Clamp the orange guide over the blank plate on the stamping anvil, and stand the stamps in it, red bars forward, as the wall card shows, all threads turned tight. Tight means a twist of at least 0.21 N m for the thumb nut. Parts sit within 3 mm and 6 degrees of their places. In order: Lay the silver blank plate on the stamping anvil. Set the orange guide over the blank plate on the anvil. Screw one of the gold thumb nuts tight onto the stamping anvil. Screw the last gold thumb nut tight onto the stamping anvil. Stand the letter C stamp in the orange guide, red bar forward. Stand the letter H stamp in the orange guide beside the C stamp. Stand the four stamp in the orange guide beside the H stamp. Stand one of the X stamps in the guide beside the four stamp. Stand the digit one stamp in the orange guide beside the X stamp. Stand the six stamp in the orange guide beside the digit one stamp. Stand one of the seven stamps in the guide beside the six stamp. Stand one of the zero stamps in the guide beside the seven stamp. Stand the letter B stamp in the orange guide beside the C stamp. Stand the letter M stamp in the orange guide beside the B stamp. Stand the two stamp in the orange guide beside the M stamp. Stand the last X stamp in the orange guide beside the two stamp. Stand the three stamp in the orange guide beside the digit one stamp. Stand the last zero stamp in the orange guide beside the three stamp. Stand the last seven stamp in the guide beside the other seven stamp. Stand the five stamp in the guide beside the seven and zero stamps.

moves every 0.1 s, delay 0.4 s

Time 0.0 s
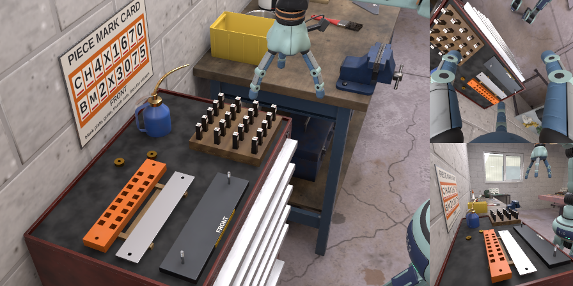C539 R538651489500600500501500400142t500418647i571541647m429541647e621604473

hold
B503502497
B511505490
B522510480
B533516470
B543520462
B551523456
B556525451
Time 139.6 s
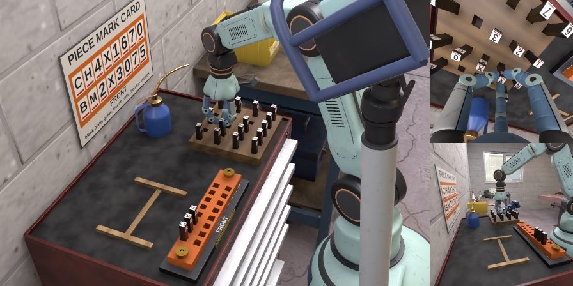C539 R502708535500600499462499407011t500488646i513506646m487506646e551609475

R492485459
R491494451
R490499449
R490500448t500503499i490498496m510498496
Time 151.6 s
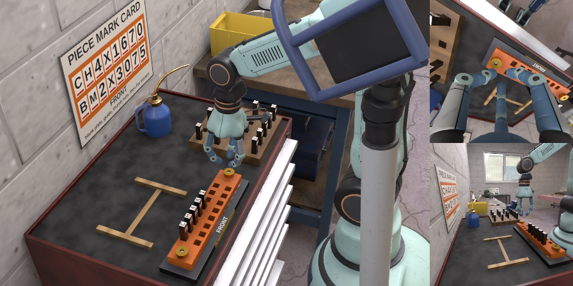C539 R507702488499600496463496407021t500482647i516509647m484509647e574600450

R518508529502500499500
R511509518
R505509509
R501506502
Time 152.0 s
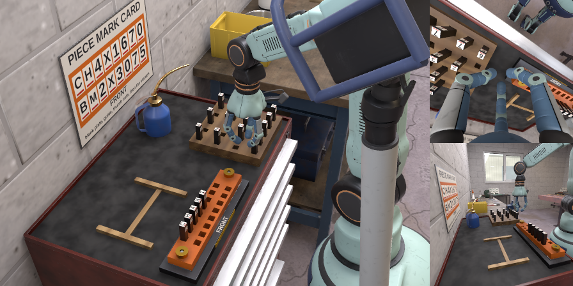C539 R519703507500600498462498407021t500482647i516509647m484509647e571600451

hold
hold
hold
hold
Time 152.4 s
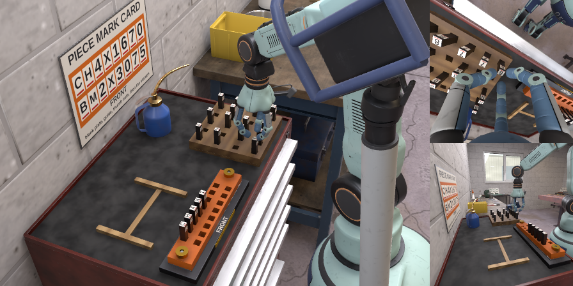C539 R524706516500600499462499407021t500482647i516509647m484509647e567601455

R500506500t500506500i495497500m505497500
R500511499
R500511500t500506500i495497500m505497500
R500508500t500506499i499499499m502499499
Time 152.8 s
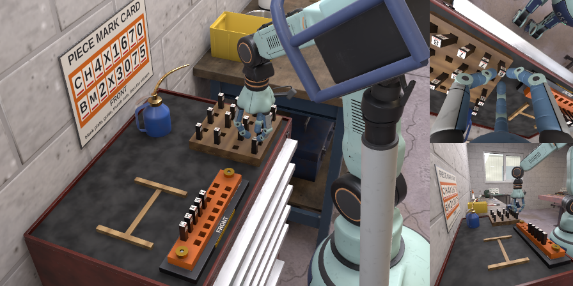C539 R524707516500600500462500407021t500482647i516509647m484509647e567601455

R500505500t500503498i494498497m506498497
R500502500t500505497i489495494m511495494
Ri488495494m512495494
R500499500
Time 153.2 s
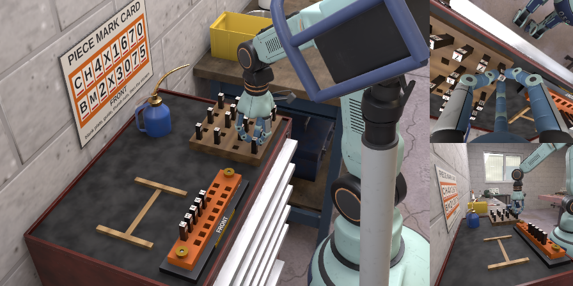C539 R524711516500600500462500407013t500487647i514507648m487507648e566601456

R500491500i490497495m511497495
R500481500
R499469498
R497461495
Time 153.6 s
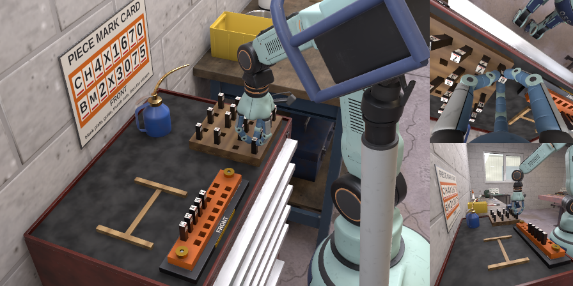C539 R524712516500600500462500407010t500489646i513506647m487506647e566601457

R491465486
R484474476
R478485467499500500500
R473494459t500503498i489498495m511498495
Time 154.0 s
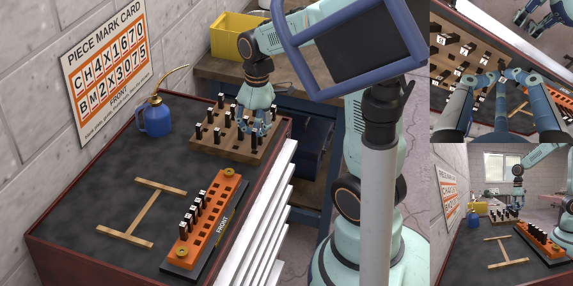C539 R523701515500600500462500407010t500489646i513506647m488506647e569601453

R472499457498500501500
R471500456
R470501455t500503499
R470501455
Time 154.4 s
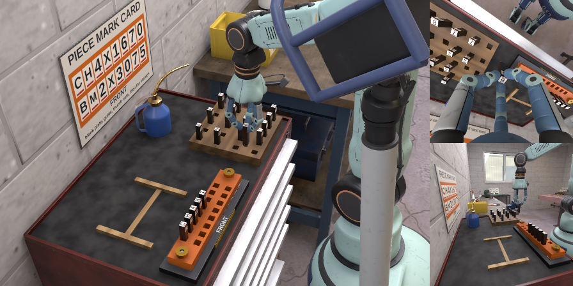C539 R516692503500600500462500407010t500489646i513506647m488506647e575600447

R473502458498500501500t500502499
R475505461t500501500m512498495
R481513471i488498495
R487520481
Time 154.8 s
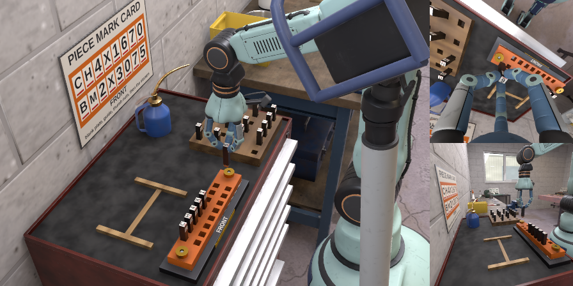C539 R504692484500600499462500407009t500490645i513507647m488506647e578600449

R494519491
R498513497
R500506500i488498495
Rt500500499
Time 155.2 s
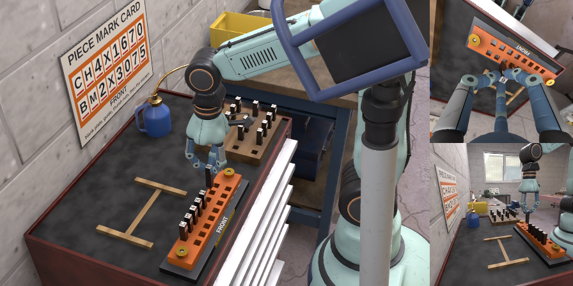C539 R495695469500600499462499407009t500490646i513507647m488506647e574600452

R500500500
hold
hold
R501502501499498501500
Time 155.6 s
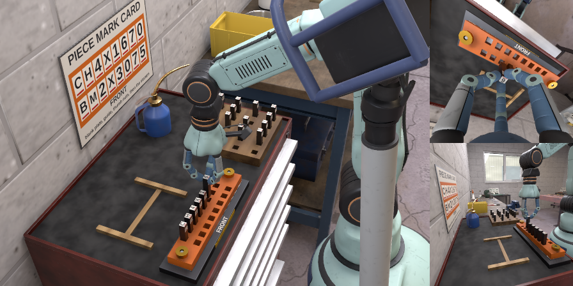C539 R494700468500600498462498407010t500490646i513507647m488506647e571600453

R501504502499496501500t500500501
R501507502
R500510501500499500500t500504498i491495495m510495495
R500512500
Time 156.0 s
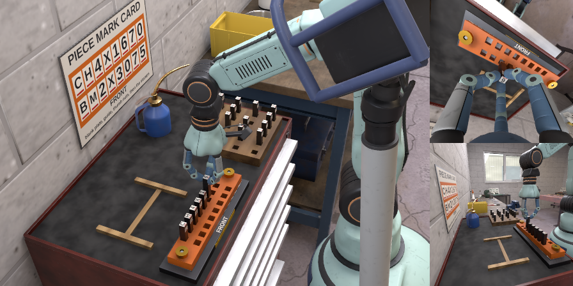C539 R494700468499600498463498407010t500490645i513507647m488506647e571600453

R500511500
R500509500i490497495m510497495
R500506500
Ri490497496
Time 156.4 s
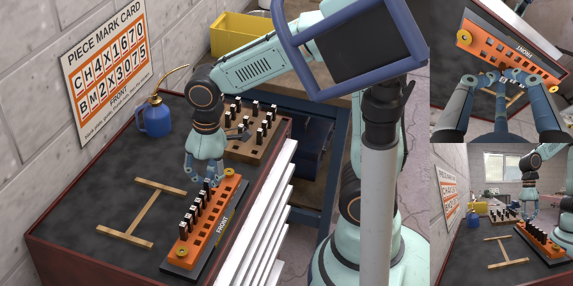C539 R494704468499600497466496406009t500490645i513506647m488506647e570601453

Rt500503499
hold
hold
Rt500502499i495499498m505499498
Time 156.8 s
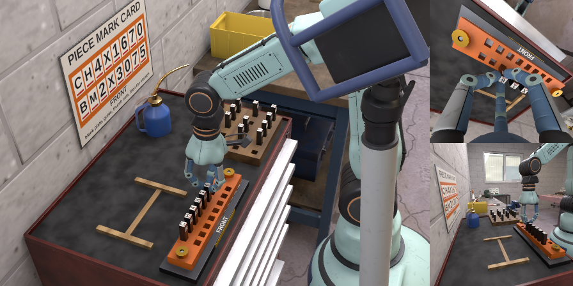C539 R494707468499600497466496406009t500490645i513506646m488505647e568601454

R500501500500499500500t500500499i500500499m501500500
R500500500t500498500i502501500m498501500
R500498500500501500500t500495500i504502500m496502500
R501492502500501500500t500496500i503502500
R503486505
R510488516t500497501i500501500m499501500
R518494528t500497501i499501500m500501500
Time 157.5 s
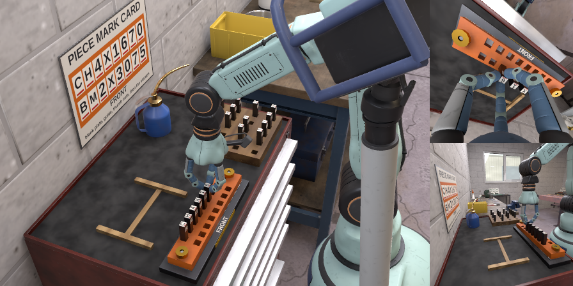C539 R494707468499600497467496406011t500489645i514506647m486506647e568601454

R524498539501501499500m501501500
R528500545t500498501m501501500
R529500547501501499500
R530500548502502499500m500501500
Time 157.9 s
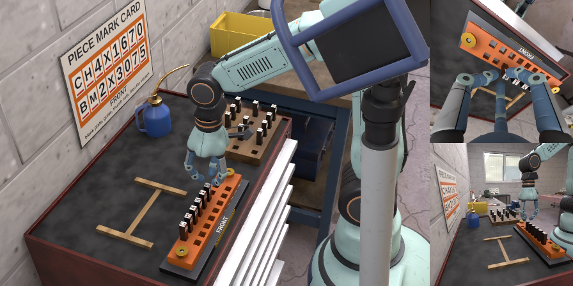C539 R496703472499600497466496406019t500485645i517508647m483507647e571600453

R530501548
R529501547502501499500
R528501546502501499500
R527502544502501499500
